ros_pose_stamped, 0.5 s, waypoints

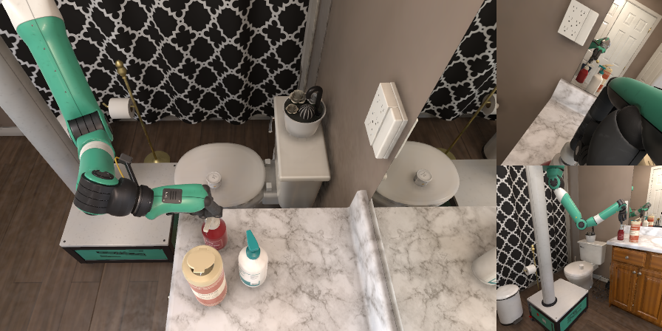R 526 -455 1051, 33 10 -94, 94 -1 33, 0, tips 29 55 100, 26 60 154, 8 54 93. Camera 627 -842 1806, 0 57 -82, 100 -1 -1
pose: {position: {x: 0.5260, y: -0.4546, z: 1.0505}, orientation: {x: 0.694, y: 0.698, z: 0.156, w: 0.084}}
gripper: {position: 0.0000}
thumb: {thumb_x: 0.0292, thumb_y: 0.0548, thumb_z: 0.0999}
index: {index_x: 0.0258, index_y: 0.0599, index_z: 0.1537}
middle: {middle_x: 0.0083, middle_y: 0.0542, middle_z: 0.0931}

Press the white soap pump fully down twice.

pose: {position: {x: 0.5250, y: -0.4536, z: 1.0312}, orientation: {x: 0.695, y: 0.698, z: 0.155, w: 0.082}}
thumb: {thumb_x: 0.0292, thumb_y: 0.0551, thumb_z: 0.1000}
index: {index_x: 0.0256, index_y: 0.0587, index_z: 0.1529}
middle: {middle_x: 0.0086, middle_y: 0.0543, middle_z: 0.0930}
